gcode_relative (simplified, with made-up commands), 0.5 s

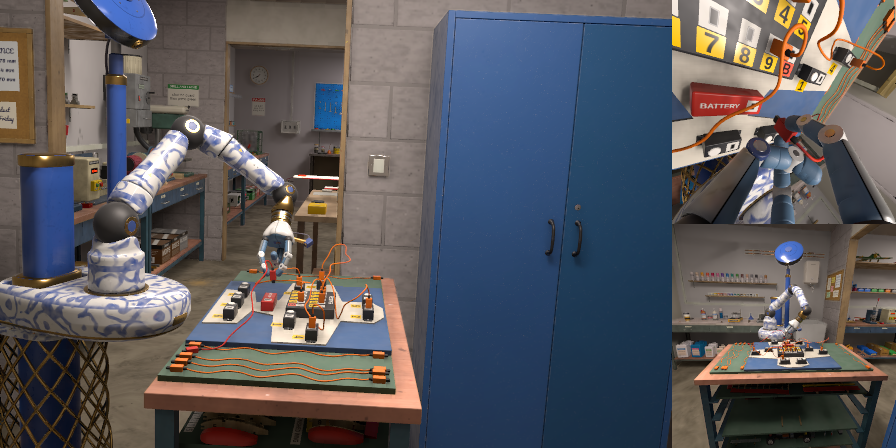R 389 245 142, 18 -60 -78, 13 -77 62, 22, tips 0 28 102, 13 3 147, -15 4 148. Base. Camera 1150 -1338 555, -34 93 -15, 93 35 4

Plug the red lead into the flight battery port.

G91 G1 X-10.3 Y6.2 Z-32.4 A-2.2 B2.2 C1.2 S6.8
